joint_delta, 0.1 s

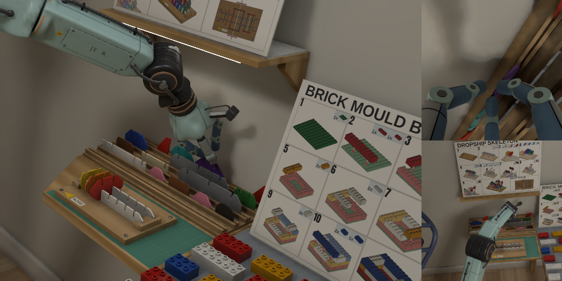R joints -1 23 76 27 36 135, 707 82 834, 52 28 -80, -71 -39 -59, 16, tips 0 -16 146, 14 8 147, -14 8 147. Torso joints 23. Base. Camera 338 -958 1322, 31 87 -39, 95 -29 10

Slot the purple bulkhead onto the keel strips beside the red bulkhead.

R497511484477516523499i500501499m499500500 B500500500
